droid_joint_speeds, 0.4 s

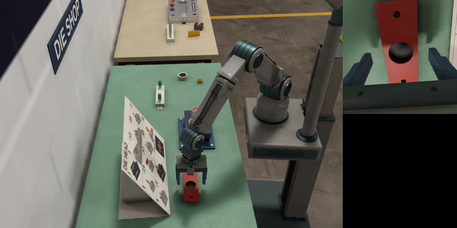R joints -54 41 -5 95 4 44 132, 410 424 47, 1 0 -100, 100 10 1, 88. Torso joints 538. Base. Camera 365 1414 1155, 9 -78 -62, -100 -9 -3

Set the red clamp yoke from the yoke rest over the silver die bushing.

[0.02, 0.07, 0.01, 0.02, 0.00, -0.09, -0.04, 0.20, 0.000, 0.000, 0.000, 0.000]
